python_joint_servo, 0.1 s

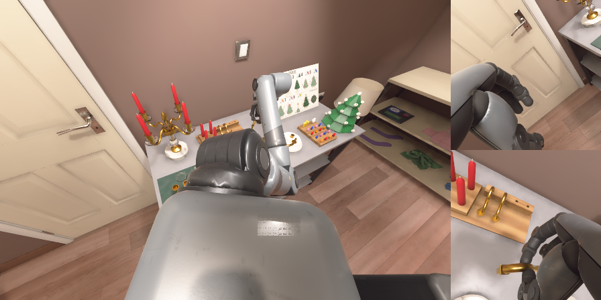R joints -32 18 87 111 44 -102 0, -34 -670 208, -2 29 -96, 35 -89 -28, 0, tips 15 35 107, 24 53 109, 6 45 63, -14 43 56. L joints 62 75 -38 125 99 -68 4, 509 101 411, 2 -1 -100, -48 88 -1, 39, tips 17 -19 124, 26 -75 125, 6 -75 125, -13 -40 67. Torso joints 718. Base. Head -84 50. Camera 58 -77 688, 7 -64 -77, -99 -10 0
right.servo_j([-0.560, 0.310, 1.514, 1.943, 0.776, -1.788, -0.004])
right.gripper.move(0.000)
right.move_thumb(0.015, 0.035, 0.107)
right.move_index(0.024, 0.053, 0.109)
right.move_middle(0.006, 0.045, 0.063)
right.move_ring(-0.014, 0.043, 0.056)
left.servo_j([1.086, 1.304, -0.672, 2.182, 1.722, -1.179, 0.068])
left.gripper.move(0.039)
left.move_thumb(0.017, -0.019, 0.124)
left.move_index(0.026, -0.075, 0.125)
left.move_middle(0.006, -0.075, 0.125)
left.move_ring(-0.013, -0.040, 0.067)
torso.move(0.718)
base.move(0.000, 0.000, 0.000)
head.move(-1.466, 0.873)

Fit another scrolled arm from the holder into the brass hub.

right.servo_j([-0.663, 0.298, 1.523, 1.972, 0.936, -1.788, -0.108])
right.move_thumb(0.022, 0.054, 0.097)
right.move_index(0.023, 0.034, 0.094)
right.move_ring(-0.013, 0.042, 0.056)
left.servo_j([1.087, 1.304, -0.671, 2.182, 1.723, -1.180, 0.068])
left.move_ring(-0.013, -0.041, 0.067)
